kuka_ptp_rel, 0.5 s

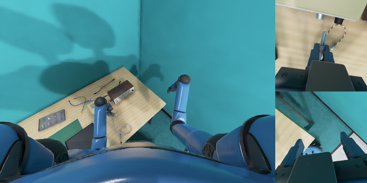R joints 15 17 100 0 -104 -15, 556 -343 161, 22 -6 -97, -1 -100 6, 94. L joints 4 -5 113 0 -107 35, 395 239 74, 0 0 -100, 63 -77 0, 13. Torso joints 738. Base. Camera 101 -1 852, 56 -2 -83, -3 -100 0

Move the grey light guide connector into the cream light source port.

R: PTP_REL {A1 -0.01, A2 -0.08, A3 0.19, A4 -0.01, A5 -0.08, A6 0.01}
L: PTP_REL {A1 1.84, A2 0.03, A3 -1.88, A4 0.01, A5 1.89, A6 -1.83}
L: GRIP(0.0)
